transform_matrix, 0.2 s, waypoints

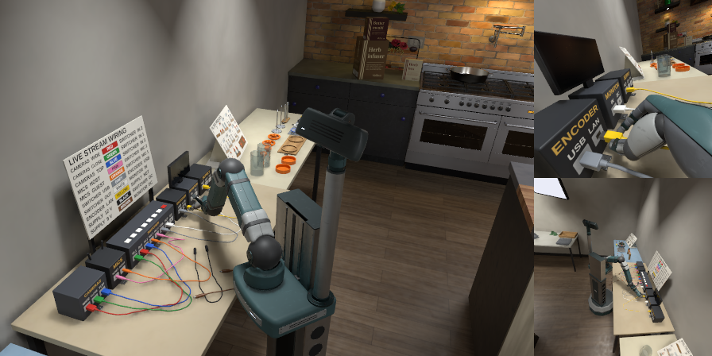R 59 -719 900, 51 -62 -59, -76 -65 2, 4, tips 17 33 124, 16 59 125, 7 46 62. Base. Camera 637 1004 2043, -44 -76 -48, -88 48 3
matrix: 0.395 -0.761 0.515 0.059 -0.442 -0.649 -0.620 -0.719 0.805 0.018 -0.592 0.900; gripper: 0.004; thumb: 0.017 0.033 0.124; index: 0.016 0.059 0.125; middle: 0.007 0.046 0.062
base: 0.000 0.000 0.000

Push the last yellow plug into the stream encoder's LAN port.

matrix: 0.391 -0.764 0.513 0.064 -0.447 -0.645 -0.620 -0.725 0.805 0.014 -0.594 0.899; gripper: 0.000; thumb: 0.017 0.044 0.121; index: 0.018 0.046 0.121; middle: 0.006 0.045 0.063
